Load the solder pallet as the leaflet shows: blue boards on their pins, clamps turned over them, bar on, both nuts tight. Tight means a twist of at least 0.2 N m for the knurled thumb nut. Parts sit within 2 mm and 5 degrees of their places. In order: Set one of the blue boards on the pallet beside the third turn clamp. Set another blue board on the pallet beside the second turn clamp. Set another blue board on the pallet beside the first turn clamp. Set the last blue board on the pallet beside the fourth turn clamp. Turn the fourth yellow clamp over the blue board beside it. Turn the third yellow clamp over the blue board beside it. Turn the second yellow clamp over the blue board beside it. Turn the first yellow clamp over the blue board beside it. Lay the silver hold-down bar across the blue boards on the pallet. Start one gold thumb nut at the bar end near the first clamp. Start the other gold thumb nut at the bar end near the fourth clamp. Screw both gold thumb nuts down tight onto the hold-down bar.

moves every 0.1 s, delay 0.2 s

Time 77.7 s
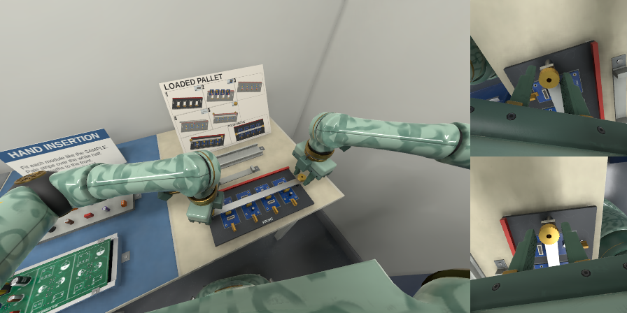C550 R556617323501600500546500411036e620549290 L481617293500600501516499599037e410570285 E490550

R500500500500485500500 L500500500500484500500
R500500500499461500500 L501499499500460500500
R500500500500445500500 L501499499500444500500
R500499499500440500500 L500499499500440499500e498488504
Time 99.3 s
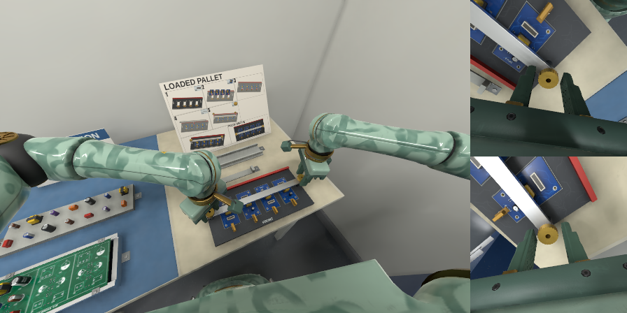C550 R557618323500600500491500600036e620555288 L481618293500600500445500416037e410551291 E490550

R500500499500440500500 L500499499500441500500
R500500500500440500500 L500499500501441500500
R500500500500440500500 L500500500500441499500
R500499500500439500500 L500500500500440499500e501491501
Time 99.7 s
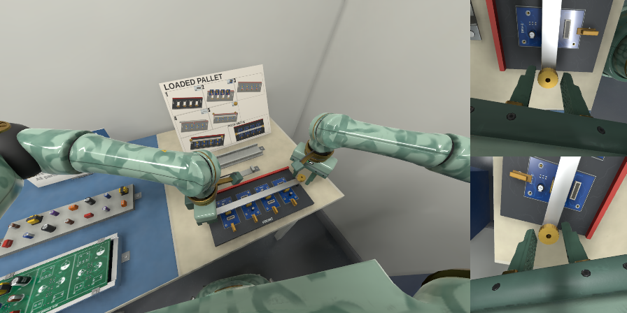C550 R556618323500600499424500565036e620557288 L481618292500600499519499402037e411546292 E490550

R500499499501440500500 L499499500500440500500
R500499499501440500500 L500499499500441500500
R500500500500440499500 L501499499500441499500
R500500500500441499500 L500500499500442499500e503491501
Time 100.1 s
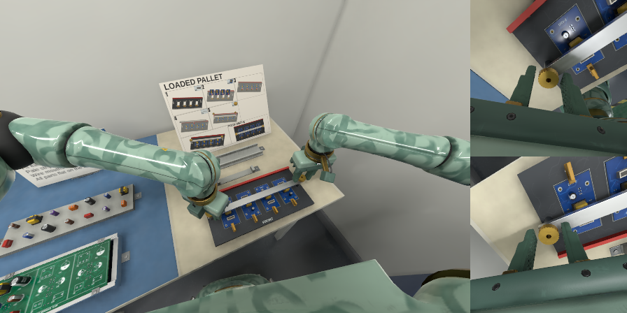C550 R556618323500600500404500471036e620558287 L481617292500600500593500462037e413541293 E490550

R500499500500460500500 L499500500500460500500
R500499499500483500500 L500500499500483500500
hold
hold
